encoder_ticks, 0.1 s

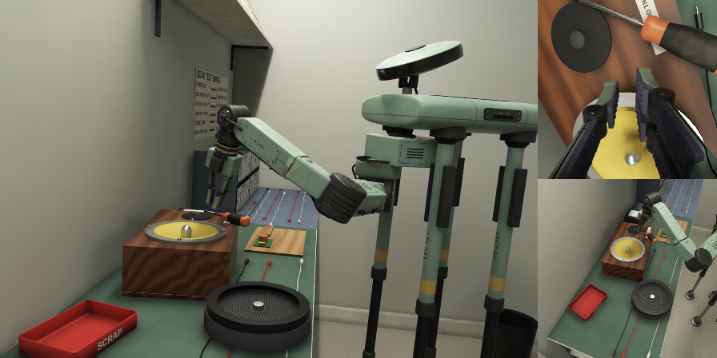R joints -54 94 62 105 76 99 74, 709 -32 197, 14 -25 -96, -76 59 -27, 16. Torso joints 612. Base. Camera 889 1227 462, -25 -95 -15, -97 25 7
1432,3114,2754,3245,2915,3175,2887,16,612,0,0,2048

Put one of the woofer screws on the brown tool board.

1481,3182,2824,3159,2905,3181,3205,16,613,0,0,2048
